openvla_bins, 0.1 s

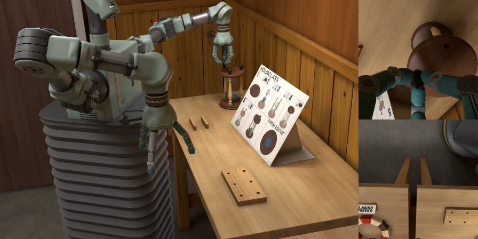R -47 93 1221, 6 91 42, 29 -42 86, 142, tips 0 -82 147, 71 41 147, -71 41 147. L 215 -278 2197, 6 91 41, 28 -40 87, 12, tips 0 13 146, 12 -7 145, -12 -7 146. Base. Camera 1710, -6 -91 -42

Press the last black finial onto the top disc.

128 128 128 128 128 128 255 128 128 128 128 128 128 128 128 128 130 126 134 128 128 128 0 128 128 128 128 128 128 128 128 128 128 128 128
